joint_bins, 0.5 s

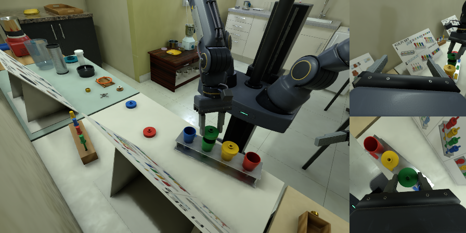R joints -18 42 16 106 -37 34 1, 437 46 938, 16 26 -95, 85 -52 0, 54. L joints 51 16 -2 120 83 76 8, 435 341 1078, 82 -57 -7, -56 -75 -35, 110. Torso joints 533. Base. Camera 830 218 1329, -58 -50 -64, -68 73 5

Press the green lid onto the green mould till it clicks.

127 128 128 128 128 128 129 102 128 128 128 128 128 128 128 255 128 128 128 128
